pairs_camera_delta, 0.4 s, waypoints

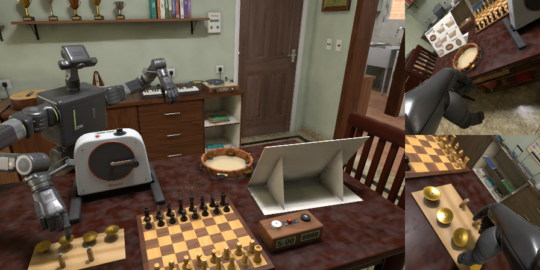R -438 294 879, 2 92 38, 67 28 -69, 53, tips 15 0 125, 16 93 125, 6 44 74, -10 40 66, -21 39 60. L -201 -194 1616, 2 92 38, -59 -30 75, 52, tips 15 -14 124, 21 -80 126, 4 -80 125, -13 -81 122, -28 -83 109. Base. Camera 1450, -2 -92 -38

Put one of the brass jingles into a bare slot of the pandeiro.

R: position x=+1 y=+22 z=+9 rotation rx=+0.1 ry=+0.1 rz=-0.2 grip=-16 thumb thumb_x=+0 thumb_y=+9 thumb_z=-9 index index_x=+0 index_y=-12 index_z=-15 middle middle_x=+0 middle_y=+0 middle_z=+0 ring ring_x=-1 ring_y=+0 ring_z=+0 little little_x=+0 little_y=+0 little_z=+0 | L: position x=-1 y=+0 z=+0 rotation rx=+0.0 ry=+0.4 rz=+0.1 grip=+1 thumb thumb_x=+0 thumb_y=+0 thumb_z=+0 index index_x=+0 index_y=+0 index_z=+0 ring ring_x=+0 ring_y=+0 ring_z=+0 little little_x=+0 little_y=+0 little_z=+0 | base forward=+0 left=+0 turn_left=+0.0
